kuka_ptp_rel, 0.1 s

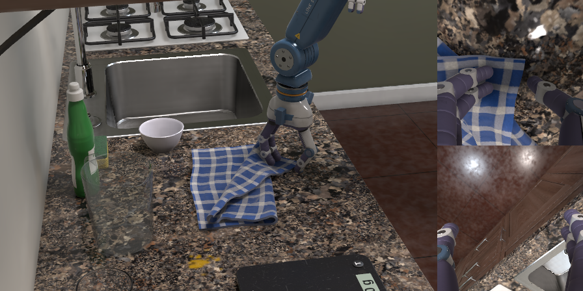R joints 130 0 66 0 -62 -90, 659 -225 206, 0 0 -100, 0 100 0, 126, tips 0 -75 146, 12 74 147, -12 74 147. L joints 122 14 93 -16 -25 1, 566 307 18, 6 0 -100, -100 0 -6, 42, tips 0 30 145, 12 -29 146, -12 -29 147. Torso joints 831. Camera -115 1414 733, 54 -70 -46, -80 -60 -3

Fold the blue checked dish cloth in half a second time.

R: PTP_REL {A1 0.26, A2 0.07, A3 0.39, A4 -0.02, A5 0.17, A6 -0.04}
L: PTP_REL {A1 0.21, A2 -0.01, A3 0.31, A4 -0.21, A5 0.14, A6 0.23}
L: GRIP(41.7)
